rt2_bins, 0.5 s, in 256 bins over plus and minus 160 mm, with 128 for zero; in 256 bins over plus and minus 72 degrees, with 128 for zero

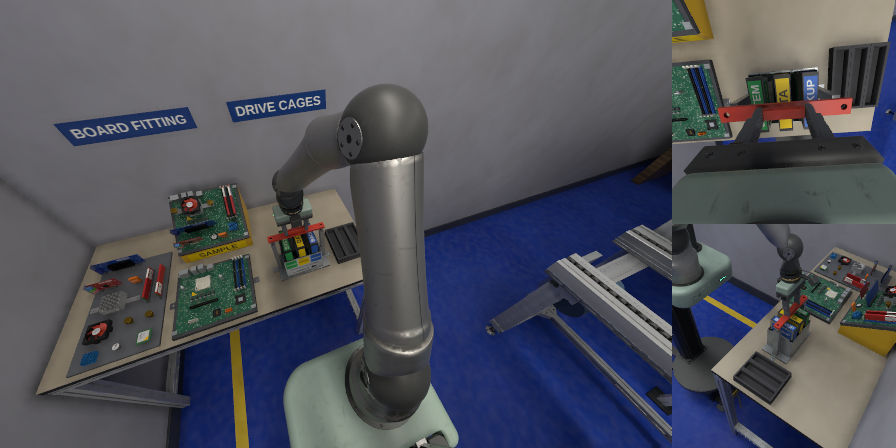R 517 76 205, 16 0 -99, 0 -100 0, 59. Camera 6 122 783, 62 -23 -75, -35 -94 0

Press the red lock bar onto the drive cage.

0 128 128 124 128 128 128 142
